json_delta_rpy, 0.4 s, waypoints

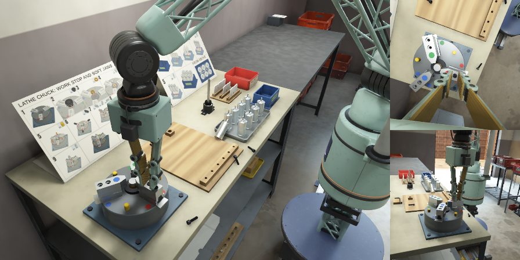R 496 756 156, 0 0 -100, -98 -20 0, 18. Base. Camera 94 1133 701, 45 -67 -58, -83 -56 1

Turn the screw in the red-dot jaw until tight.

{"arm": {"position": {"x": 0.0, "y": 0.0, "z": 1.5}, "rotation": {"roll": -0.1, "pitch": 0.1, "yaw": 13.6}}, "base": {"forward": 0.0, "left": -0.1, "turn_left": 0.0}}
